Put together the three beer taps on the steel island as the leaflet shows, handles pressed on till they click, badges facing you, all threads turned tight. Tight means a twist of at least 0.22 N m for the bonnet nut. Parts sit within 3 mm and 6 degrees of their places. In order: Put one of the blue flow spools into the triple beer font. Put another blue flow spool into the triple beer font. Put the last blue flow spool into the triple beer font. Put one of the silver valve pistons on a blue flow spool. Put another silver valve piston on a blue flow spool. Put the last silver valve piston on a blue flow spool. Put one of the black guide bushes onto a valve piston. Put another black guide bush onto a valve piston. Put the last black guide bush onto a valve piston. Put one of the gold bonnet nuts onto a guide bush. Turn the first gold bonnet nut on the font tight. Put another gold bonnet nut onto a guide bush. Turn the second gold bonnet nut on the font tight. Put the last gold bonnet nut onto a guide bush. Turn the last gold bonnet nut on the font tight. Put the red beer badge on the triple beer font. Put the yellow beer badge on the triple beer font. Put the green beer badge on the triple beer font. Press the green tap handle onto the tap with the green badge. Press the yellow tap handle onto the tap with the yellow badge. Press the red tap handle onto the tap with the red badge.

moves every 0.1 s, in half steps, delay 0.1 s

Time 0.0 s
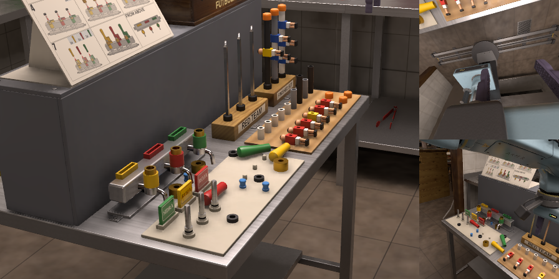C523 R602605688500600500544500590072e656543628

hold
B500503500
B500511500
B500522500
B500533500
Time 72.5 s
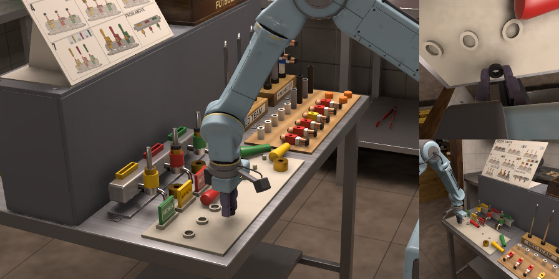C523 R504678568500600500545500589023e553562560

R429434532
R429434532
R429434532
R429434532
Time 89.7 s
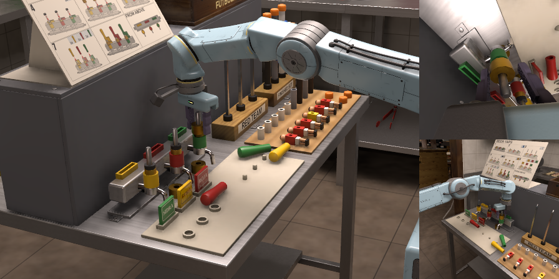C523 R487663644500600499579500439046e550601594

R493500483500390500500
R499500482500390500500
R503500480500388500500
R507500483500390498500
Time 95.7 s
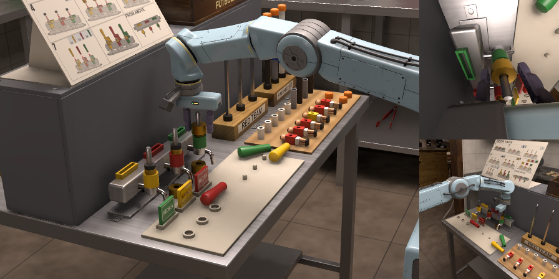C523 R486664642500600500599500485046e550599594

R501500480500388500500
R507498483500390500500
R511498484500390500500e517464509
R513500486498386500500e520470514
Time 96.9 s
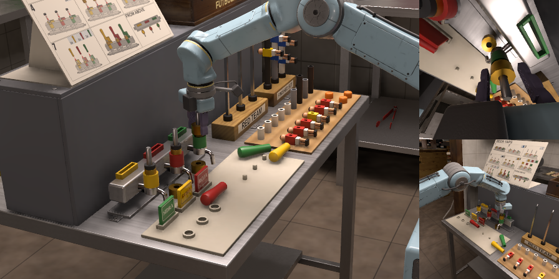C523 R494663637500600500431500572046e562584602

R509502516500398500500e520510528
R507502516500398500500e521518532
R501500516500396500500e524530539
R499500516498414500500e520538536
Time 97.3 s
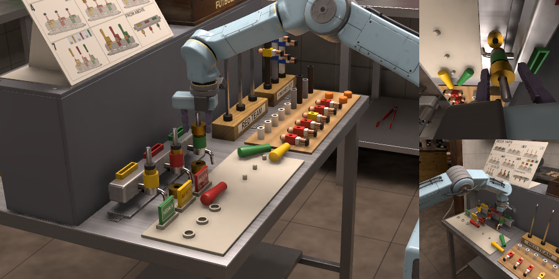C523 R496664641500600500400500502046e567588609

R500500510498458500500
R500500502500488500500
R500500498
hold
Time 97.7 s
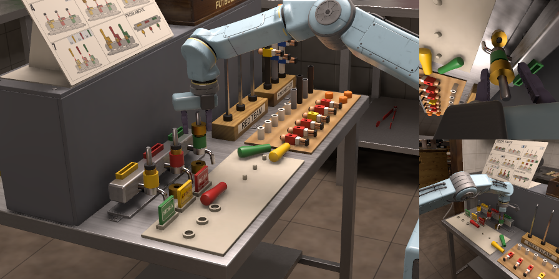C523 R496663642500600500402500483046e568591611

hold
R498500500500500500480
R496500499
hold
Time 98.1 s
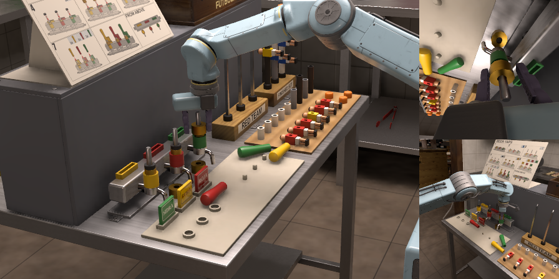C523 R496664642500600500401500483036e568591611

R498500498500508500500
R499500494500544500500e489484484
R498500487500584500500e476468461
R496500485502600500500e466466451
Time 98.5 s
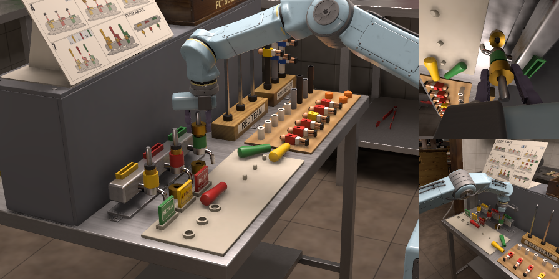C523 R496664641500600499401500514036e565588607

R492498486502604500500e466474449
R490498488502602500500
R488498490502606500500
R485498491502608500500
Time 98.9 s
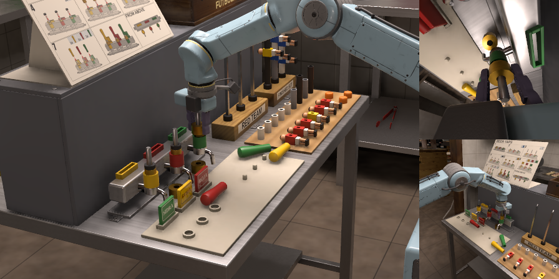C523 R494664638500600499440501580036e560585599

R483498495502610500500
R482498499502610500500
R482498501502612500500
R483498505502612500500
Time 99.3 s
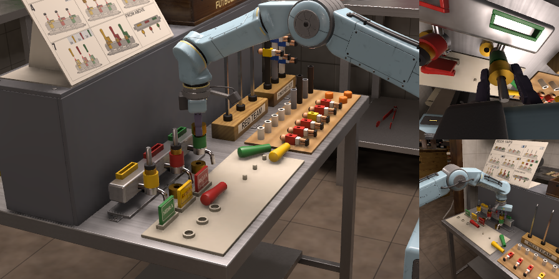C523 R490664637500600499519501598036e555587595

R483498507502612500500
R486498512502610500500
R488498512502610500500
R491496515502612498500
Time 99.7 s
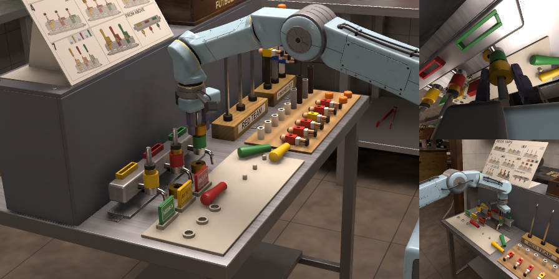C523 R487664639500600499586501551036e551593592

R493496515502612498500
R497496516502610500500
R501496516502612500500
R504496515500610500500
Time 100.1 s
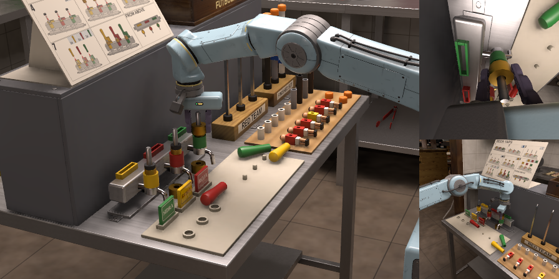C523 R487664643500600500596500470036e550599592

R506496513500608500500
R507496509500584500500
R502496502500538500500
R498496500500510500500
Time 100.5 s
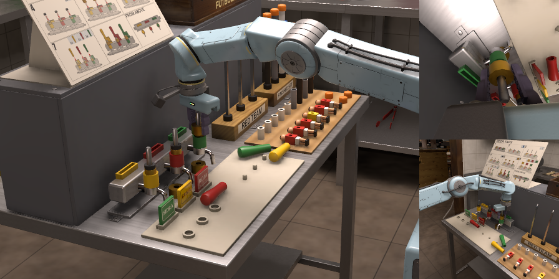C523 R489664645500600500564499423036e549600592

hold
hold
R496496501500500500510
hold
hold
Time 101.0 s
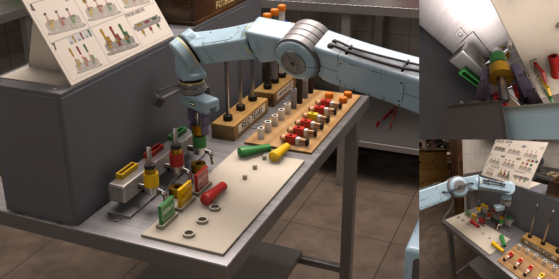C523 R488664645500600500563500423039e549601593

R502502502500492500500
R496502497500456500500
R490502490500416500500
R491500484500394500500
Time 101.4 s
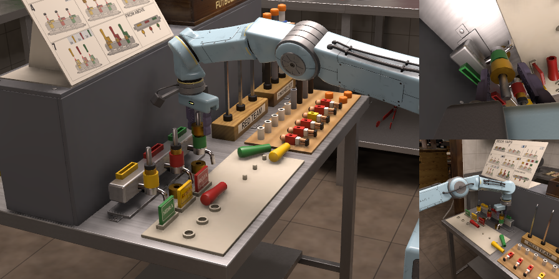C523 R487664644500600500579500439046e549601593

R495500483500390500500
R499500482498388498500
R501500480498390498500
R505500481500390500500
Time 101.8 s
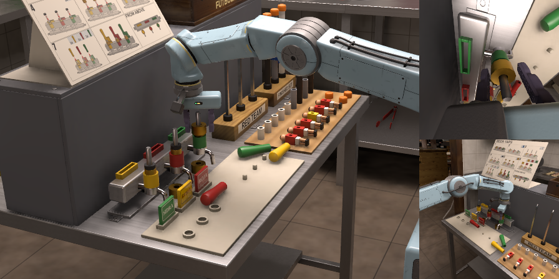C523 R486664641500600499598500517046e550597592

R511498482500390500500
R513500486500388500500
R516500491500390500500
R519500493500388500500
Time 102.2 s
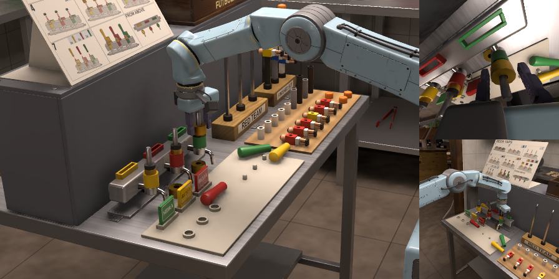C523 R488664637500600500554500584046e553589593

R519500495500388500500
R520500499500388498500
R519500505500390498500
R519500509498390500500
